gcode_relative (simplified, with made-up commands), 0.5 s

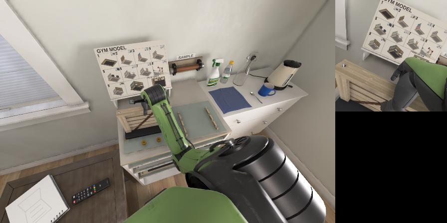R 538 -168 214, 8 19 -98, 94 -34 1, 38, tips 15 10 124, 15 83 125, 6 43 74, -10 40 66. Base. Head -33 52. Camera 113 -41 728, 52 -34 -79, -55 -84 0

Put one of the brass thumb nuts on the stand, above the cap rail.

G91 G1 X-0.1 Y-0.3 Z30.3 A0.0 B0.0 C0.0 S38.0
